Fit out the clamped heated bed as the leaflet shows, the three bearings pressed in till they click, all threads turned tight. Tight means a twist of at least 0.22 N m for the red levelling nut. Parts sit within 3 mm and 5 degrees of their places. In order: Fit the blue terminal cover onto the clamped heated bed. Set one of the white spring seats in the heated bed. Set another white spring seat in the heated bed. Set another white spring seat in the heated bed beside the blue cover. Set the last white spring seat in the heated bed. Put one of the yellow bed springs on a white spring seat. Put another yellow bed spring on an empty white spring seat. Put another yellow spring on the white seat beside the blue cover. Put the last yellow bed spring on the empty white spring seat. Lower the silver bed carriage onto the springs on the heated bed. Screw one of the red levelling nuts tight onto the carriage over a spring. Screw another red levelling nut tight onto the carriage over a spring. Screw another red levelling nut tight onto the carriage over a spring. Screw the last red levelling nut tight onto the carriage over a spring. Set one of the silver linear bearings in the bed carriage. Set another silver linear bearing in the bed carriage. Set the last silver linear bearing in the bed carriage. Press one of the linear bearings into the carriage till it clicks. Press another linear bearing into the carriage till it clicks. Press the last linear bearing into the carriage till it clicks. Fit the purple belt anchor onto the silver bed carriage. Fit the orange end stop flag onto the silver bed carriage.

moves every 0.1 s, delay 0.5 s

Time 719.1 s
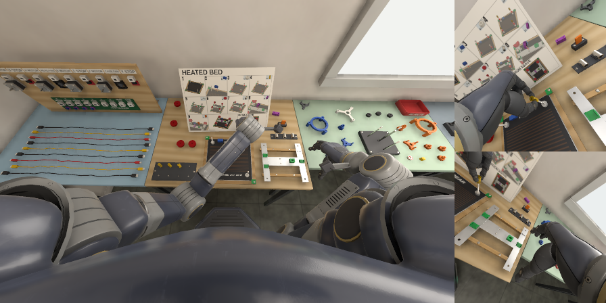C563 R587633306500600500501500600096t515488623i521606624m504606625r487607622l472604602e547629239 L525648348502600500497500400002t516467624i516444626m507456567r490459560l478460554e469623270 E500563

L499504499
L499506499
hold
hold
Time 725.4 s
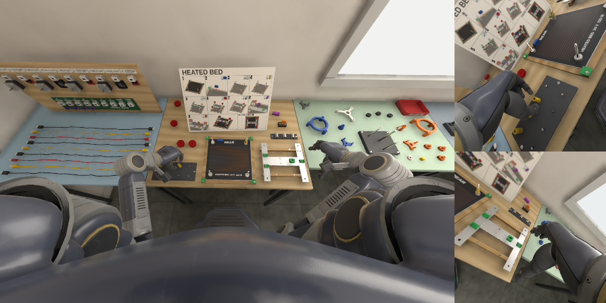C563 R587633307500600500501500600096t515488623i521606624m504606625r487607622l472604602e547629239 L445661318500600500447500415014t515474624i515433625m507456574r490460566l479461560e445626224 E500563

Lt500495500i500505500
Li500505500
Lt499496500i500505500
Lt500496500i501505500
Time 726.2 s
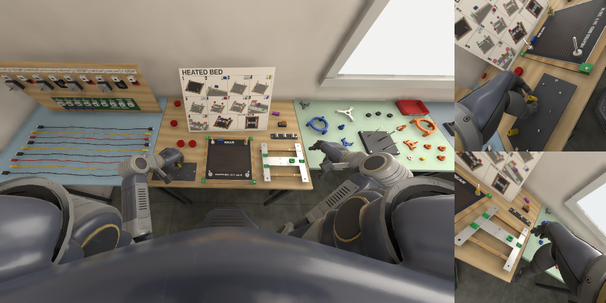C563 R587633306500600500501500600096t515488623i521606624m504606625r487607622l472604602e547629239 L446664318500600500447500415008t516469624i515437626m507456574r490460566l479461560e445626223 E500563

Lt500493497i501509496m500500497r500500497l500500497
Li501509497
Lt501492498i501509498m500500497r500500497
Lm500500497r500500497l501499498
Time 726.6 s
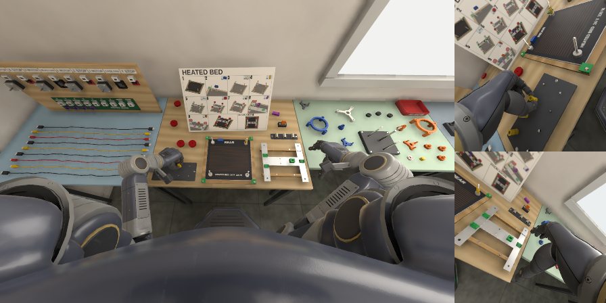C563 R587633306500600500501500600096t515488623i521606624m504606625r487607622l472604602e547629239 L446664318500600500447500415002t515466625i516442626m507456574r490460566l479461560e445626223 E500563

Lm500500497l501499498
Lm500500497r500500497l500499498
L500499499
L500494499m500500497r500499498l500500498
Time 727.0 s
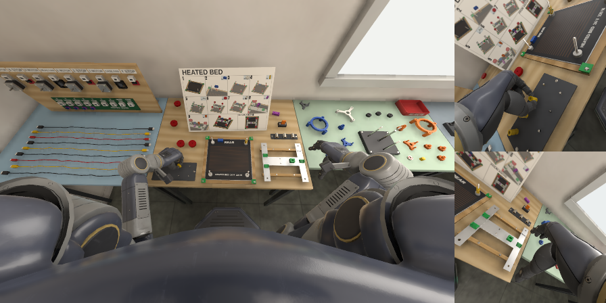C563 R587633306500600500501500600096t515488623i521606624m504606625r487607622l472604602e547629239 L446664318500600500447500415000t515465624i516443625m507456573r490460564l479461558e445626223 E500563

L501488498
L510482497500498500500
L522479496500497500500t502492498m500500498r499499499l500499499
L536481494500496500500
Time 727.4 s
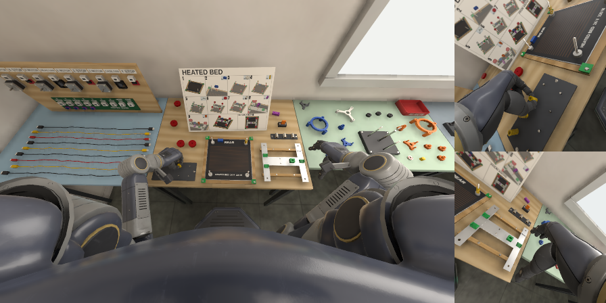C563 R587633306500600500501500600096t515488623i521606624m504606625r487607622l472604602e547629239 L446664318500600500447500415000t515465624i516443626m507456568r490460560l479460555e445626223 E500563

L548486492500495500500
L553489491500495500500
L554490491500495499500
L554491492500495499500
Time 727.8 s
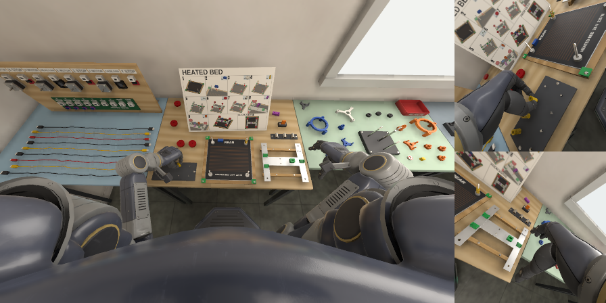C563 R587633306500600500501500600096t515488623i521606624m504606625r487607622l472604602e548629239 L447659317500600500448500415000t515465625i516443626m507456566r490459559l479460553e445626223 E500563

L554491492500495499500
L553491491500495499500
L553491492500495500500
L553491492500495500500
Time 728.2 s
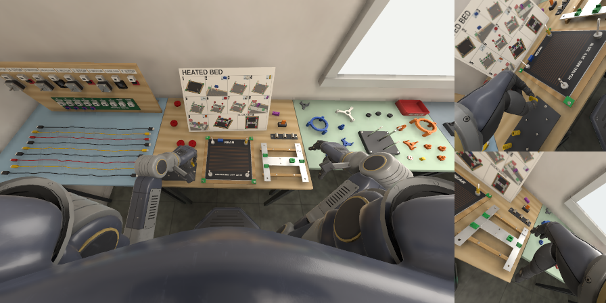C563 R587633307500600500501500600096t515488623i521606624m504606625r487607622l472604602e547629240 L467653314499600500454500411001t515465625i516444626m507456564r490458558l478459552e440624220 E500563

L553492491500495499500
L552493491500494499500
L549494492500494500500
L535499494
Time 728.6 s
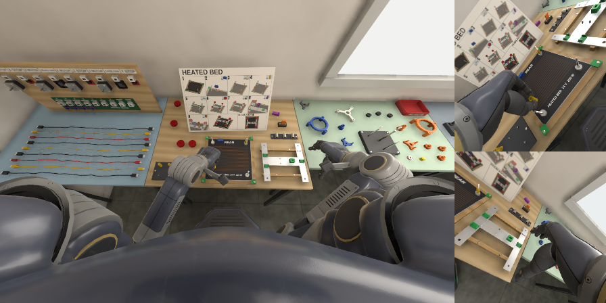C563 R587633307500600500501500600096t515488623i521606624m504606625r487607622l472604602e547629239 L491649310500600500460500408001t515465625i516444626m507456564r490458558l478459552e438626228 E500563

L518505496
L506508498
L501507499
L499504499500500499500
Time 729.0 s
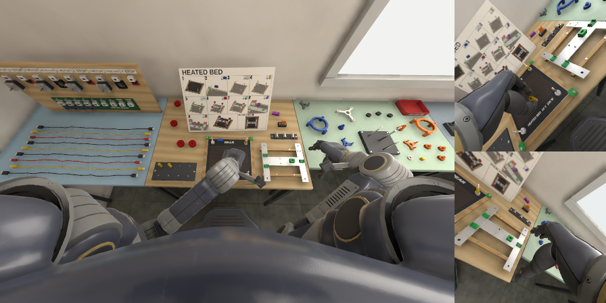C563 R587633306500600500501500600096t515488623i521606624m504606625r487607622l472604602e547629239 L514646307500600500468500405001t515465625i516444626m507456564r490458558l478459552e445630246 E500563

hold
L499500499
hold
hold
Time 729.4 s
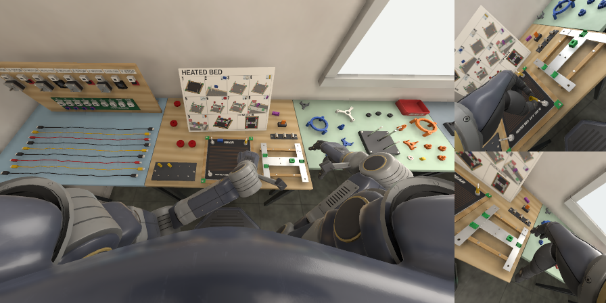C563 R587633306500600500501500600096t515488623i521606624m504606625r487607622l472604602e547629239 L524647305500600500471500404001t515465625i516444626m507456564r490458558l478459552e450630254 E500563

L498500500
L498501501501500499500
L499502501
L499503500
L499505499
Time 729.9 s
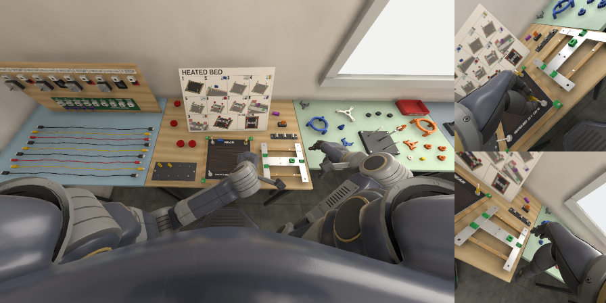C563 R587633306500600500501500600096t515488623i521606624m504606625r487607622l472604602e547629239 L524648305500600500471500404001t515465625i516444626m507456564r490458558l478459552e450630253 E500563

L499505499
L499503499
hold
hold
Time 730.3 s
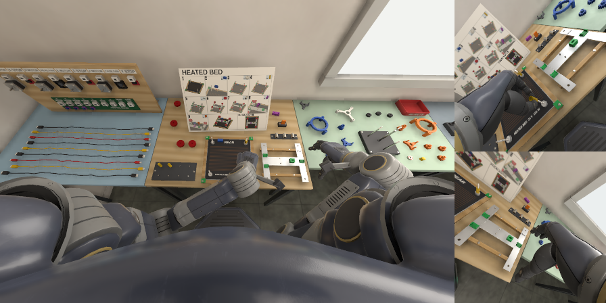C563 R587633306500600500501500600096t515488623i521606624m504606625r487607622l472604602e547629239 L524649306501600501471501404001t515465625i516444626m507456564r490458558l478459552e449630252 E500563

hold
hold
L500509499
L500518499
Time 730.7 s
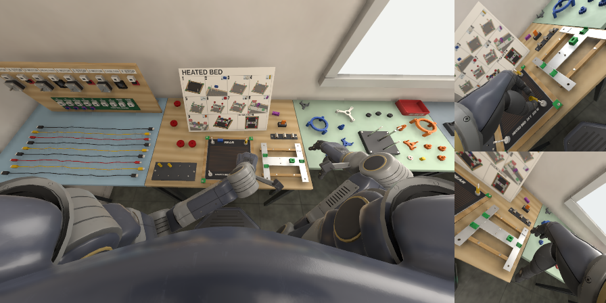C563 R587633306500600500501500600096t515488623i521606624m504606625r487607622l472604602e547629239 L524651306501600501471501404001t515465625i516444626m507456564r490458558l478459552e448630251 E500563

L499519499
L499516499
L499512499
L499508499t501494498i501506498
Lt500498499i500502499
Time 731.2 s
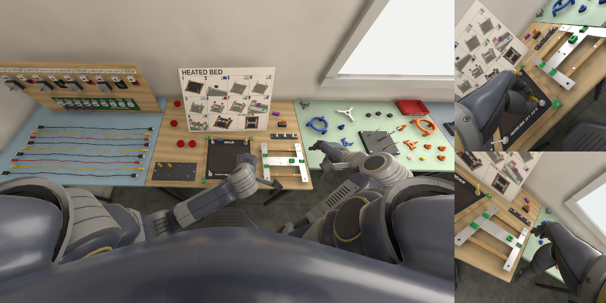C563 R587633306500600500501500600096t515488623i521606624m504606625r487607622l472604602e547629239 L524654306501600501471501404001t515465625i516444626m507456564r490458558l478459552e448630251 E500563

L500500499t500501500i500499500
Lt500502500i500498500
Lt500503500i499497500
Lt500504500i499496500
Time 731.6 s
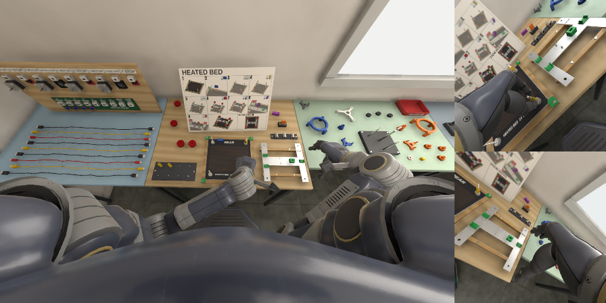C563 R587633306500600500501500600096t515488623i521606624m504606625r487607622l472604602e547629239 L524661306501600501471501404001t515465625i516444626m507456564r490458558l478459552e446630249 E500563

Lt500508500i499490500m500501504r500500502l500502502
Lt500505500i499492500m500500504l500502503
Lm500500503r500502506l500501502
Lm500500502r500501505l501500502
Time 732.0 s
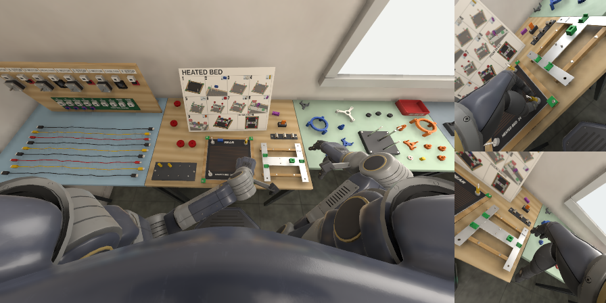C563 R587633306500600500501500600096t515488623i521606624m504606625r487607622l472604602e547629239 L524661306501600501471501404003t515467625i516442626m507456564r490458558l478459552e446630248 E500563

Li500500499m499500502r500501505
Lr500500502l501500502
Lm500500502r500500502l500500502
Lm500500502
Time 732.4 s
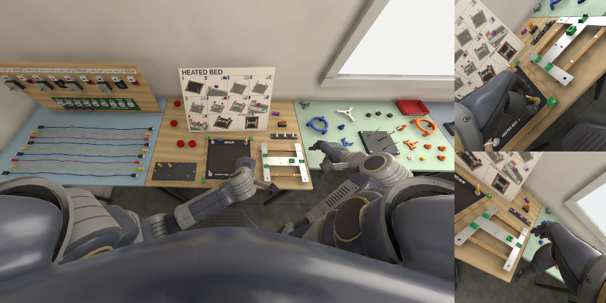C563 R587633306500600500501500600096t515488623i521606624m504606625r487607622l472604602e547629239 L524661306501600501471501404013t515474625i515434626m507456567r490458559l478460554e446630248 E500563

Lm500500502l500500502
Lm500500502
Lm500500502
L499498499m500500502
L499491499m500500502
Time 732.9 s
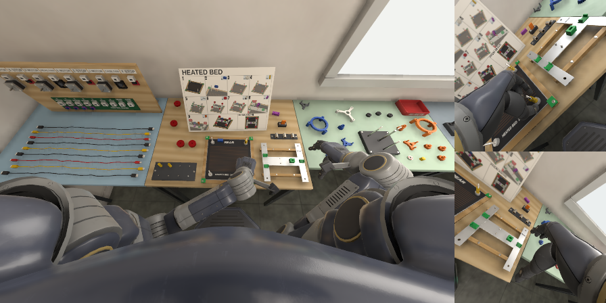C563 R587633306500600500501500600096t515488623i521606624m504606625r487607622l472604602e547629239 L524661306501600501471501404015t515474625i515432625m506456571r490460566l478461558e446630248 E500563

L499482499
L496474499
L489470500
L474474502
L459483504
L451494505500500501500
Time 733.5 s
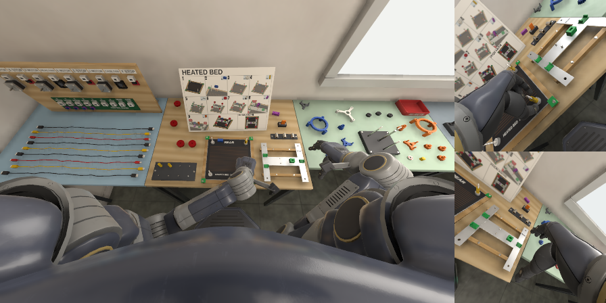C563 R587633306500600500501500600096t515488623i521606624m504606625r487607622l472604602e547629239 L524660306501600501471501404015t515474625i515432625m506457573r490460566l478461559e446630249 E500563

L449501505
L449503505
L450504505
L450504505
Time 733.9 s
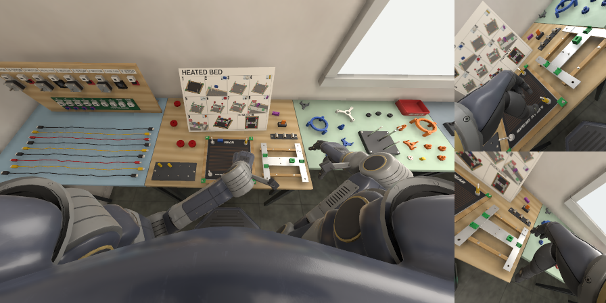C563 R587633306500600500501500600096t515488623i521606624m504606625r487607622l472604602e547629239 L518648306501600501471501404014t515474625i515432625m507457574r490460566l478461559e446630248 E500563

L449504505e496490473
L449504505
L450504505500500501500
L449504506
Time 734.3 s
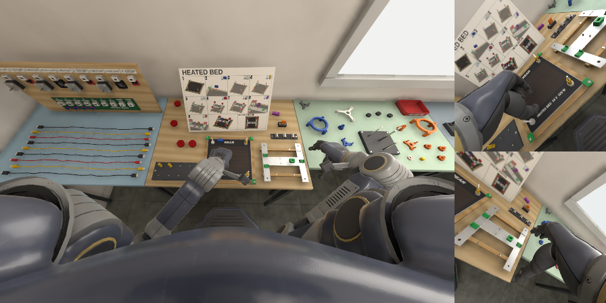C563 R587633306500600500501500600096t515488623i521606624m504606625r487607622l472604602e547629240 L497647309501600501471501404014t515474625i515432625m507457574r490460566l478461559e439628232 E500563

L450504506
L450504505
L450504505
L452506505
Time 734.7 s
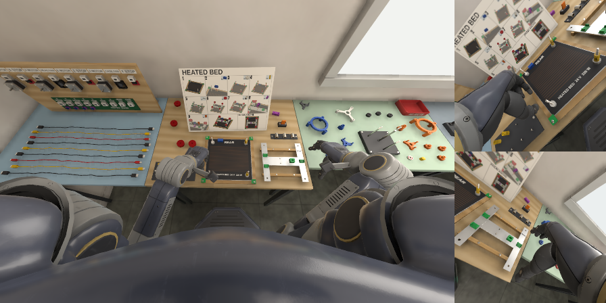C563 R587633307500600500501500600096t515488623i521606624m504606625r487607622l472604602e547629240 L474649312501600501471501404014t515474625i515432625m507457574r490460566l478461559e437624220 E500563

L458508504
L473509502500499501500
L487509501
L495508500
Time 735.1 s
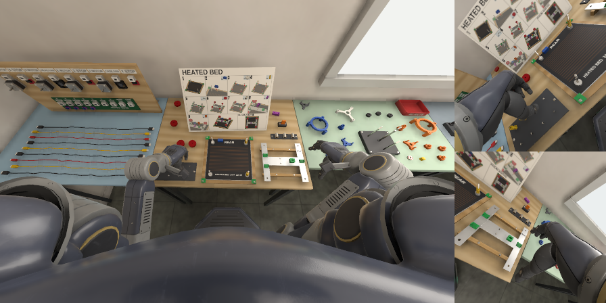C563 R587633307500600500501500600096t515488623i521606624m504606625r487607622l472604602e547629240 L452651315501600501471501404014t515474625i515432625m507457574r490460566l478461559e441623217 E500563

L499507499
L501505499
hold
hold
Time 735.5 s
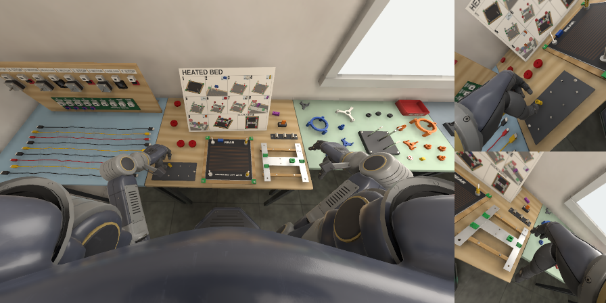C563 R587633306500600500501500600096t515488623i521606624m504606625r487607622l472604602e548629239 L435654317501600501471501404014t515474625i515432625m507457574r490460566l478461559e446626223 E500563

hold
hold
L501507500
L502514501
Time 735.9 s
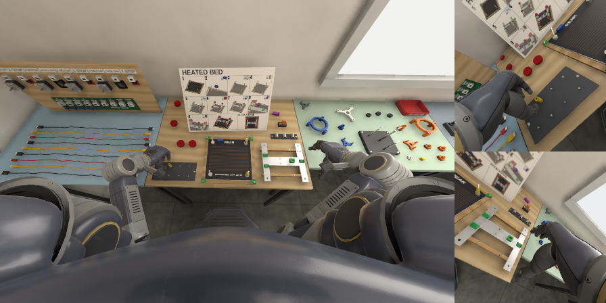C563 R587633307500600500501500600096t515488623i521606624m504606625r487607622l472604602e547629240 L433657318500600501472501404014t515474625i515432625m507457574r490460566l478461559e446626223 E500563

L501515500
L500512499
L500507499
hold
hold
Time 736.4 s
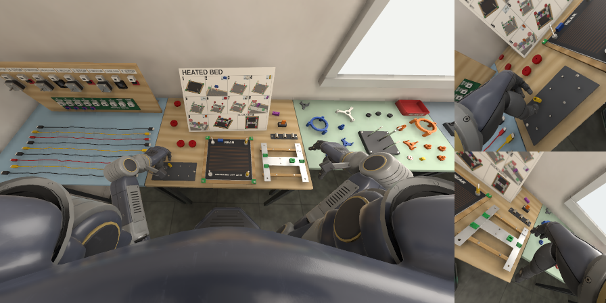C563 R587633307500600500501500600096t515488623i521606624m504606625r487607622l472604602e547629240 L434660318500600500472500404014t515474625i515432625m507457574r490460566l478461559e446625222 E500563

Lt500495500i500504500
Lt500494500
Lt500494500i500504500
Lt500495500i500505500
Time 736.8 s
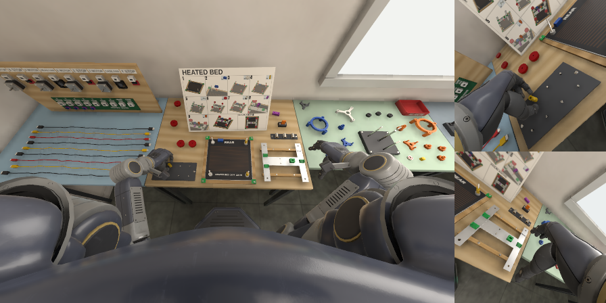C563 R587633307500600500501500600096t515488623i521606624m504606625r487607622l472604602e548629239 L434664318500600501472500404014t515474625i515432625m507457574r490460566l478461559e446625221 E500563

Lt500495500
Lt500495500i501505500
Lt500495500i501505500
Lt500498500i500503500
Lt500495498i500504498m500500499r500500499
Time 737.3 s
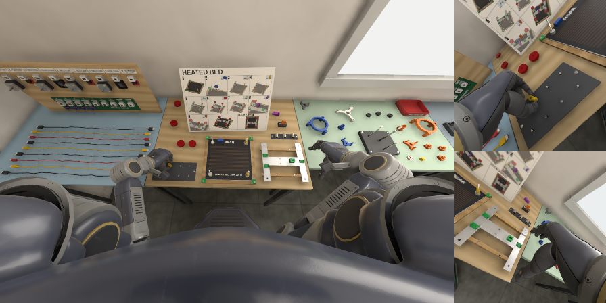C563 R587633307500600500501500600096t515488623i521606624m504606625r487607622l472604602e548629239 L434664318500600501472500404007t515469625i515436625m507457574r490460566l478461559e446625221 E500563

Lt501492497i501507497m500500497r500500497l501500498
hold
Lt501492498i501508498m500500497r500500497l501500497
Lm500500497r500500497
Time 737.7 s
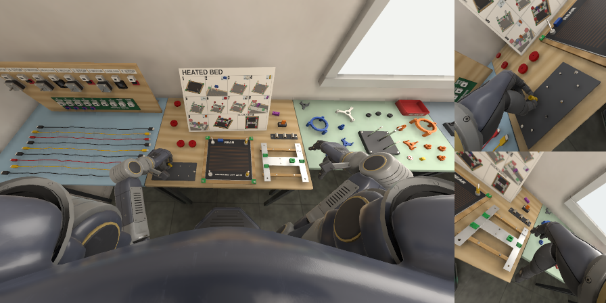C563 R587633307500600500501500600096t515488623i521606624m504606625r487607622l472604602e548629239 L434664318500600501472500404001t515464625i516440626m506457574r490460566l478461559e446625221 E500563

Lm500500497l500500498
Lm500500497r500500497l500500498
L500499499
L500495499i501507498m500500497r500499497l500499498
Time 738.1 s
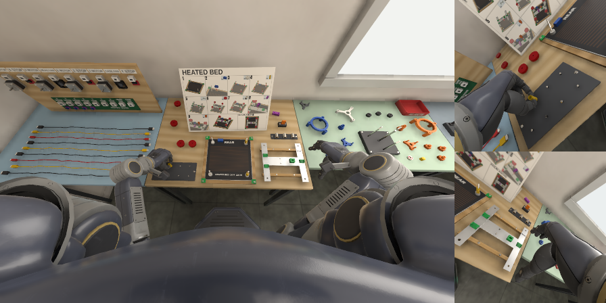C563 R587633306500600500501500600096t515488623i521606624m504606625r487607622l472604602e548629239 L434664318500600501472500404000t515463624i516441625m507456572r490460564l479461557e446625221 E500563

L501489500
L505483503500499500500
L512480507500498500500m500499498r500499499l500499499
L524481515500496500500
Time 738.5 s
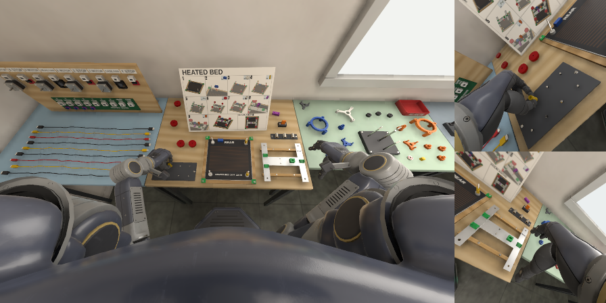C563 R587633307500600500501500600096t515488623i521606624m504606625r487607622l472604602e548629239 L434664318500600501472500404000t515463625i516441625m507456569r490460561l479460555e446625221 E500563

L535483521500494500500
L541485525500493500500
L542487526500493499500
L541488526500494499500
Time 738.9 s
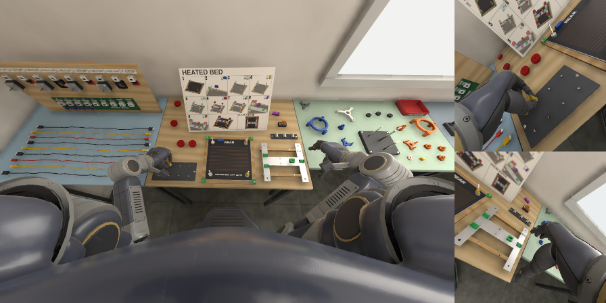C563 R587633307500600500501500600096t515488623i521606624m504606625r487607622l472604602e548629240 L435660319500600500472500404000t515463625i516441626m507456566r490459558l478459553e446625222 E500563

L541489525501494500500
L541489525501494500500
L540489525500494500500
L539490524500494500500
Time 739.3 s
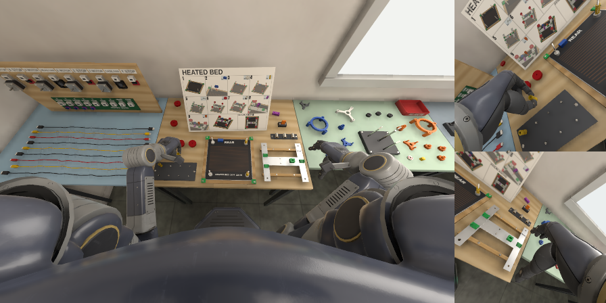C563 R587633307500600500501500600096t515488623i521606624m504606625r487607622l472604602e547629240 L449652327500600500480500402000t515463625i516441626m507455564r490458558l478459552e445628230 E500563

L535493521501495500500
L523500513501497500500
L510505505
L503507501
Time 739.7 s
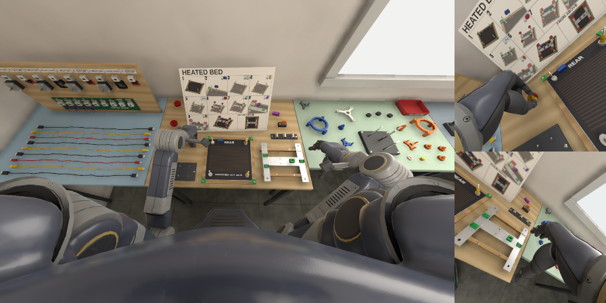C563 R587633306500600500501500600096t515488623i521606624m504606625r487607622l472604602e547629239 L467648339500600500490500401000t515463625i516441626m507455564r490458558l478459552e448630244 E500563

L500507499
L499504499
hold
hold
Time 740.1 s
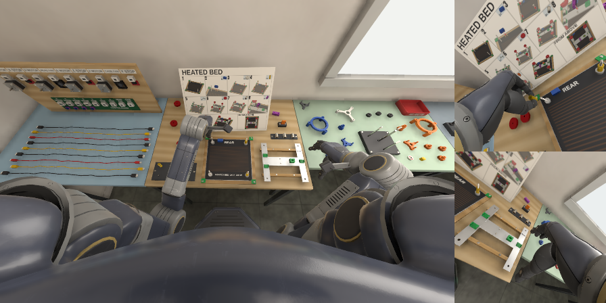C563 R587633306500600500501500600096t515488623i521606624m504606625r487607622l472604602e547629239 L482645348499600501497500400000t515463625i516441626m507455564r490458558l478459552e454629256 E500563

hold
hold
L500500499
L501501500501500500500
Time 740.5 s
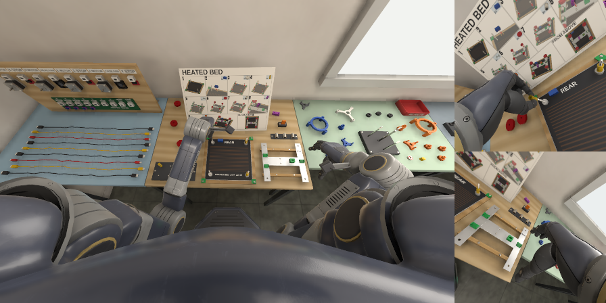C563 R587633306500600500501500600096t515488623i521606624m504606625r487607622l472604602e547629239 L483648348500600501497501400000t515463625i516441626m507455564r490458558l478459552e454629256 E500563

L501501500
L500501500501500499500
L500502499
L500503499
L500504499
L499505499
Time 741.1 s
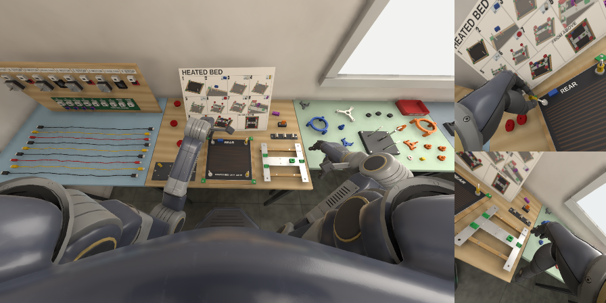C563 R587633306500600500501500600096t515488623i521606624m504606625r487607622l472604602e547629239 L483648348500600501497501400000t515463625i516441626m507455564r490458558l478459552e454629256 E500563

hold
hold
L500499499
hold
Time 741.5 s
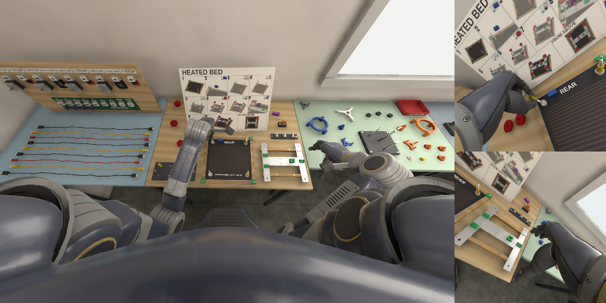C563 R587633306500600500501500600096t515488623i521606624m504606625r487607622l472604602e547629239 L483650349500600502497502400000t515463625i516441626m507455564r490458558l478459552e453629255 E500563

hold
L500509499
L500518499
L499520499
L499517499
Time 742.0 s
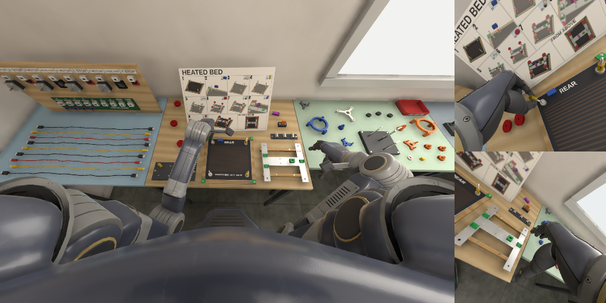C563 R587633306500600500501500600096t515488623i521606624m504606625r487607622l472604602e547629239 L483651349500600502497502400000t515463625i516441626m507455564r490458558l478459552e453629255 E500563

L500512499
L500507499t500494498i501506498
L500503499t500498499i500502499
Lt500501500i500499500
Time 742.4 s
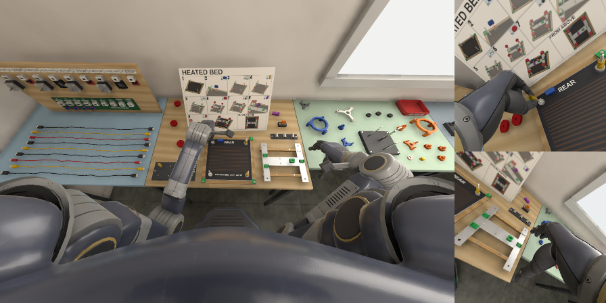C563 R587633306500600500501500600096t515488623i521606624m504606625r487607622l472604602e547629239 L483655349500600502497502400000t515463625i516441626m507455564r490458558l478459552e452630253 E500563

Lt500502500i500498500
Lt500503500i499497500
Lt500504500i499496500
Lt500509500i499493500m500500502r500500503l500501502
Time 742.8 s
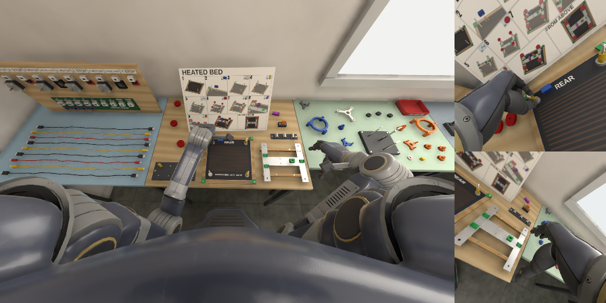C563 R587633306500600500501500600096t515488623i521606624m504606625r487607622l472604602e547629239 L483661349500600502497502400000t515463625i516441626m507455564r490458558l478459552e451630252 E500563

Li500495500m500503505r500500504l501503503
Lm500501504r500501503l501502504
Lr500500502l500500502
Lm500500502r500500502l500500502
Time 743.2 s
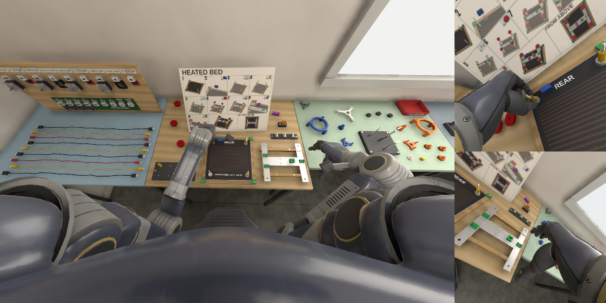C563 R587633306500600500501500600096t515488623i521606624m504606625r487607622l472604602e547629239 L483661349500600502497502400003t515465625i515439626m507455564r490458558l478459552e451630252 E500563

Li500501500r500500502l500500502
Lm499500502r500500502
Lm499500502r500500502l501500502
Lm500500502
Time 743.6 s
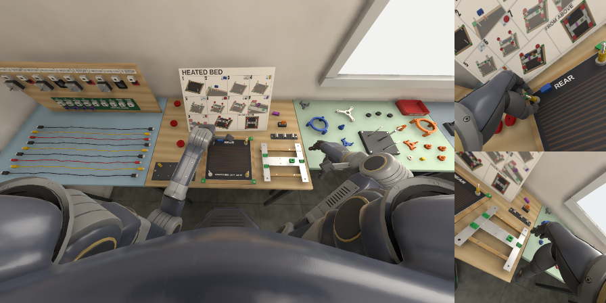C563 R587633306500600500501500600096t515488623i521606624m504606625r487607622l472604602e547629239 L483661349500600502497502400014t515473625i515432626m507457568r490459561l479461555e451630252 E500563

L499498499m500500502r500501501l500500502
L499490499m500500502r500501501l500500501
L498482498m500500502r500501501
L489479494m500499502
L476480488
L463487481
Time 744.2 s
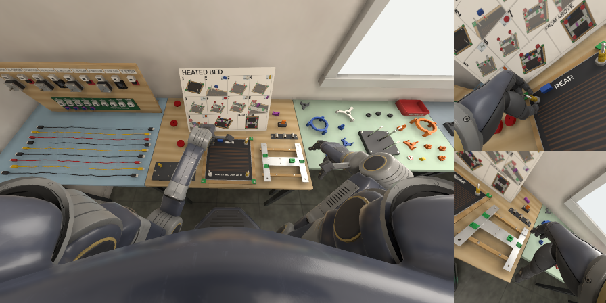C563 R587633306500600500501500600096t515488623i521606624m504606625r487607622l472604602e547629239 L483661349500600502497502400014t515474625i515433626m506457571r490459565l479461559e451630252 E500563

L455495476499500500500
L452500474
L452501474
L452501475
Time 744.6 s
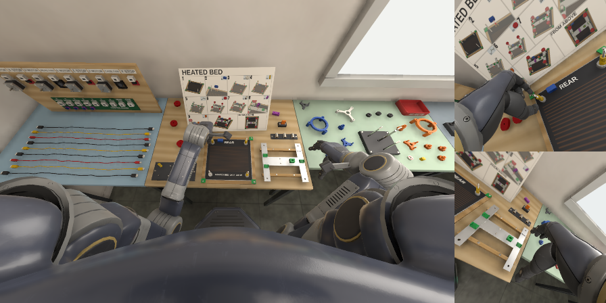C563 R587633306500600500501500600096t515488623i521606624m504606625r487607622l472604602e547629239 L480654347500600502497502400014t515474625i515433626m506457574r490460566l479461560e451630252 E500563

L452501475499500500500
L452501475e499495479
L452501475
L454502475499500501500
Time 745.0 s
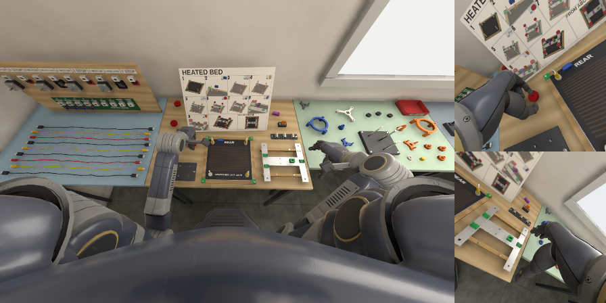C563 R587633306500600500501500600096t515488623i521606624m504606625r487607622l472604602e547629239 L460652337501600502497502400014t515474625i515433626m506456574r490460566l479461560e447630241 E500563

L457504476
L471507484
L485509492
L494510496
